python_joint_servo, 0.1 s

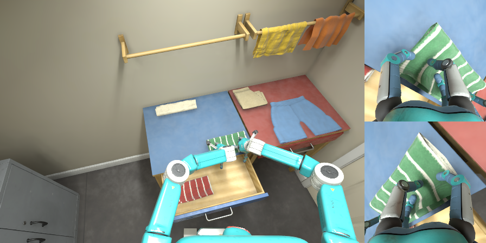R joints 74 38 -81 79 58 -53 -126, 623 -139 814, 50 13 -86, -84 -19 -52, 99, tips 0 -15 123, 37 0 123, 0 98 106, -36 0 124. L joints 87 9 -91 60 59 -70 -88, 589 -1 814, 49 13 -86, 84 20 51, 102, tips 0 15 123, 35 0 122, 0 -101 104, -37 0 123. Torso joints 405. Base. Camera 91 150 1868, 56 4 -83, 1 -100 -5
right.servo_j([1.300, 0.665, -1.416, 1.378, 1.008, -0.928, -2.194])
right.gripper.move(0.099)
right.move_thumb(0.000, -0.015, 0.123)
right.move_index(0.037, 0.000, 0.123)
right.move_middle(0.000, 0.098, 0.106)
right.move_ring(-0.036, 0.000, 0.124)
left.servo_j([1.511, 0.162, -1.584, 1.049, 1.034, -1.219, -1.537])
left.gripper.move(0.102)
left.move_thumb(0.000, 0.015, 0.123)
left.move_index(0.035, 0.000, 0.122)
left.move_middle(0.000, -0.101, 0.104)
left.move_ring(-0.037, 0.000, 0.123)
torso.move(0.405)
base.move(0.000, 0.000, 0.000)

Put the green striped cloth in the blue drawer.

right.servo_j([1.270, 0.686, -1.419, 1.470, 0.877, -0.914, -2.072])
right.move_index(0.036, 0.000, 0.123)
right.move_middle(0.000, 0.097, 0.107)
right.move_ring(-0.037, 0.000, 0.124)
left.servo_j([1.510, 0.196, -1.623, 1.161, 0.959, -1.245, -1.424])
left.move_index(0.036, 0.000, 0.123)
left.move_ring(-0.037, 0.000, 0.124)
